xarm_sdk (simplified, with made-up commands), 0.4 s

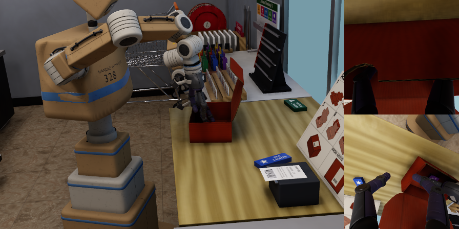R 465 -148 148, 6 9 -99, -58 81 4, 50, tips 0 -34 146, 0 32 146. L 466 58 20, 45 6 -89, -14 99 0, 80, tips 0 49 146, 0 -48 147. Base. Camera 807 -1560 669, -28 90 -34, 96 27 -7
right.set_servo_cartesian([465.1, -148.4, 148.5, 177.7, 6.0, -144.8])
right.set_gripper_position(335)
right.move_thumb(0.0, -33.9, 145.9)
right.move_index(0.0, 32.5, 146.3)
left.set_servo_cartesian([466.3, 58.3, 20.3, -180.0, 27.1, -171.8])
left.set_gripper_position(541)
left.move_thumb(0.0, 48.5, 145.8)
left.move_index(0.0, -48.4, 146.7)
base.move(0.0, 0.0, 0.0)

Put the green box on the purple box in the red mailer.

right.set_servo_cartesian([465.1, -148.4, 148.5, 177.8, 6.0, -144.8])
right.set_gripper_position(336)
right.move_thumb(0.0, -33.7, 145.8)
right.move_index(0.0, 32.8, 146.1)
left.set_servo_cartesian([466.0, 60.5, 80.9, -180.3, 26.7, -171.9])
left.set_gripper_position(543)
left.move_thumb(0.0, 48.4, 145.8)
left.move_index(0.0, -48.3, 146.7)
